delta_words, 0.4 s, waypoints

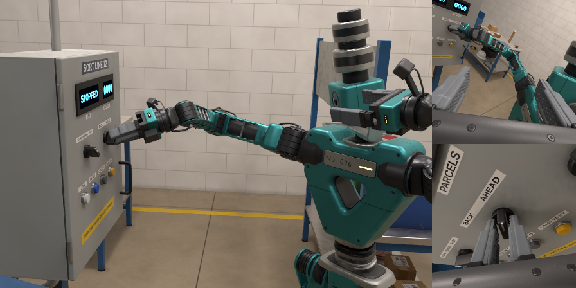R -273 285 1178, -93 30 -23, 5 71 70, 19. L 286 135 887, -58 7 81, 77 -29 57, 94. Camera 1527, 1 25 97, 100 -3 0

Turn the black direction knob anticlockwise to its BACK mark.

R right 0 tipaway 0 close 19 L right 0
